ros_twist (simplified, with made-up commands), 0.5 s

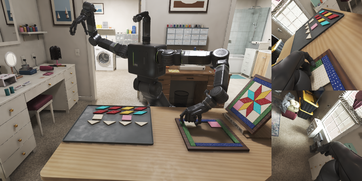R 341 -392 475, 0 0 -100, 100 0 0, 96, tips 15 -12 123, 21 106 124, 4 106 125, -13 107 122, -28 104 102. L 252 530 17, 9 -9 -99, -67 73 -13, 39, tips 15 -10 115, 15 -84 116, 7 -44 70, -10 -40 61, -21 -39 55. Base. Camera 1059 851 514, -69 -63 -35, -67 74 1

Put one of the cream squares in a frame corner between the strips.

right_twist: {linear: {x: 0.000, y: 0.000, z: 0.000}, angular: {x: 0.00, y: 0.00, z: 0.00}}
right_gripper: {position: 0.096}
right_thumb: {thumb_x: 0.000, thumb_y: 0.000, thumb_z: 0.000}
right_index: {index_x: 0.000, index_y: 0.000, index_z: 0.000}
right_middle: {middle_x: 0.000, middle_y: 0.000, middle_z: 0.000}
right_ring: {ring_x: 0.000, ring_y: 0.000, ring_z: 0.000}
right_little: {little_x: 0.000, little_y: 0.000, little_z: 0.000}
left_twist: {linear: {x: -0.002, y: 0.001, z: 0.019}, angular: {x: 0.00, y: 0.00, z: 0.00}}
left_gripper: {position: 0.039}
left_thumb: {thumb_x: 0.000, thumb_y: 0.000, thumb_z: 0.000}
left_index: {index_x: 0.000, index_y: 0.000, index_z: 0.000}
left_middle: {middle_x: 0.000, middle_y: 0.001, middle_z: 0.006}
left_ring: {ring_x: 0.000, ring_y: 0.000, ring_z: 0.009}
left_little: {little_x: -0.001, little_y: 0.000, little_z: 0.010}
cmd_vel: {linear: {x: 0.000, y: 0.000}, angular: {z: 0.000}}
